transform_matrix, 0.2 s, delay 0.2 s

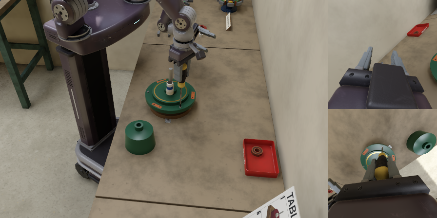R 488 -89 220, -2 0 -100, -11 -99 0, 30. L 450 173 214, 100 -4 -7, -7 -76 -65, 56. Base. Camera 1014 -917 944, -44 60 -67, 81 59 -1
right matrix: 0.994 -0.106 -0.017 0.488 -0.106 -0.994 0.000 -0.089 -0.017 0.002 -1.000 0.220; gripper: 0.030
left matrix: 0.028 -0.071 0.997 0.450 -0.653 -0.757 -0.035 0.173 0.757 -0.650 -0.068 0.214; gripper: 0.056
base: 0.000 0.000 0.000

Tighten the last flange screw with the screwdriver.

right matrix: 1.000 -0.006 -0.019 0.488 -0.006 -1.000 0.000 -0.088 -0.019 0.000 -1.000 0.215; gripper: 0.021
left matrix: 0.028 -0.071 0.997 0.450 -0.652 -0.757 -0.036 0.173 0.757 -0.649 -0.068 0.214
